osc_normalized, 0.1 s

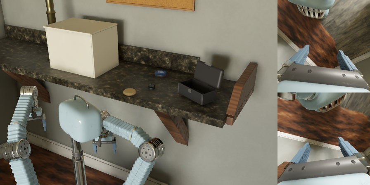R 298 -157 713, 17 -5 -98, 26 97 0, 94. L 424 203 831, 0 0 -100, 0 100 0, 94. Camera -1186 21 1775, 87 -22 -43, -25 -97 -1

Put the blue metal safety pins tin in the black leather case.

[-0.001, 0.001, 0.061, 0.000, 0.000, 0.000, -1.00, 0.000, 0.001, 0.063, 0.000, 0.000, 0.000, -1.00]
